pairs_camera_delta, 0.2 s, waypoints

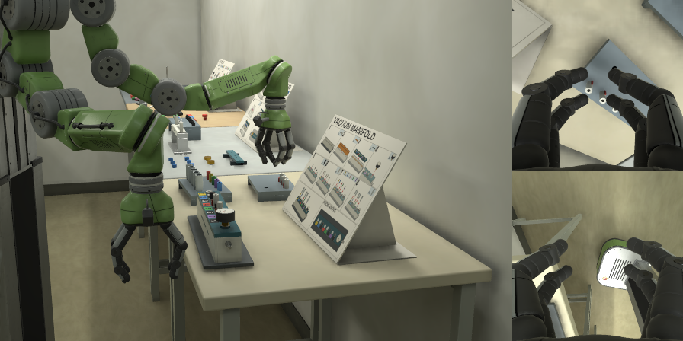R -192 178 1177, -1 97 23, -98 4 -20, 68, tips 18 -42 146, 18 42 146, -18 42 146, -18 -42 147. L 53 -32 1896, -1 97 22, -75 -15 64, 23, tips 18 20 146, 18 -19 147, -18 -19 147, -18 20 147. Base. Camera 1384, 0 -97 -23

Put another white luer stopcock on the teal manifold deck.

R: position x=+0 y=+1 z=-1 rotation rx=-0.1 ry=+0.0 rz=+0.0 grip=+1 thumb thumb_x=+0 thumb_y=+0 thumb_z=+0 index index_x=+0 index_y=+1 index_z=+0 middle middle_x=+0 middle_y=+0 middle_z=+0 ring ring_x=+0 ring_y=-1 ring_z=+0 | L: position x=+20 y=-2 z=+51 rotation rx=+0.6 ry=-0.5 rz=-0.5 grip=+1 thumb thumb_x=+0 thumb_y=+0 thumb_z=+0 index index_x=+0 index_y=-1 index_z=+0 middle middle_x=+0 middle_y=+0 middle_z=+0 ring ring_x=+0 ring_y=+0 ring_z=+0 | base forward=-1 left=+0 turn_left=+0.0
